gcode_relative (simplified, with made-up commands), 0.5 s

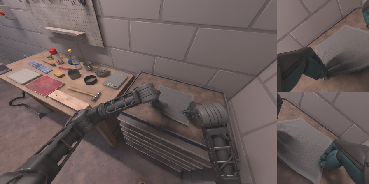R 589 -118 118, 3 0 -100, 100 -4 3, 0, tips 14 43 124, 22 50 125, 4 49 124, -12 47 122. L 596 83 118, 3 0 -100, -100 4 -3, 0, tips 14 -38 125, 20 -52 126, 4 -52 126, -12 -47 122. Base. Head 24 47. Camera 233 33 594, 62 28 -73, 41 -91 0

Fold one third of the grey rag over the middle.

T1 G91 G1 X10.0 Y-1.0 Z9.9
T1 M100 (thumb) -1.2 -8.8 3.2
T1 M100 (index) 0.5 6.2 2.8
T1 M100 (middle) 0.6 2.5 1.5
T1 M100 (ring) 0.0 4.1 0.0
T2 G91 G1 X9.4 Y-0.6 Z10.4
